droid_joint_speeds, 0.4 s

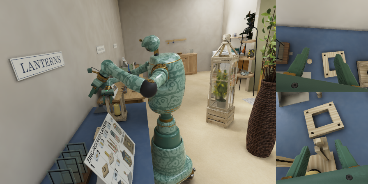R joints 70 25 -73 82 -102 68 -64, 518 16 190, 0 70 -72, 100 1 1, 52. L joints 87 76 -61 117 -129 90 4, 506 357 398, 63 -11 -77, -18 -98 -1, 52. Torso joints 376. Base. Camera 173 1254 689, 5 -94 -33, -99 -1 -10

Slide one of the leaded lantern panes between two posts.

[0.21, 0.22, 0.08, 0.22, 0.10, 0.23, 0.03, 0.53, -0.21, 0.05, -0.06, -0.36, 0.08, -0.27, -0.18, 0.56, 0.000, 0.000, 0.000, 0.000]
